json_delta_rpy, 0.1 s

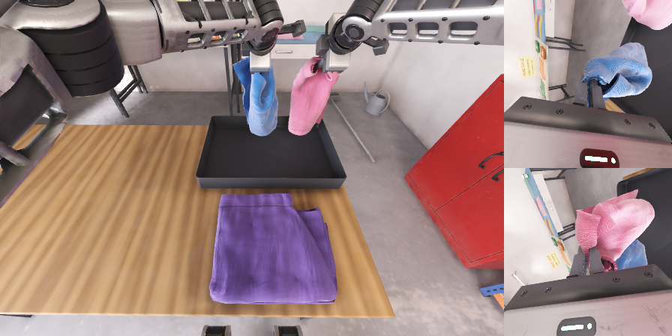R 706 -201 324, 79 0 -62, -62 0 -79, 7. L 706 -19 322, 79 0 -62, -62 0 -79, 5. Base. Head 0 48. Camera 119 0 519, 67 0 -74, 0 -100 0

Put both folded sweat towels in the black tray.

{"right": {"position": {"x": 1.9, "y": 0.0, "z": -0.8}, "rotation": {"roll": 0.0, "pitch": -0.4, "yaw": 0.0}, "grip": 0.04}, "left": {"position": {"x": 1.9, "y": 0.5, "z": -0.3}, "rotation": {"roll": 0.0, "pitch": -0.4, "yaw": 0.0}, "grip": 0.00}}
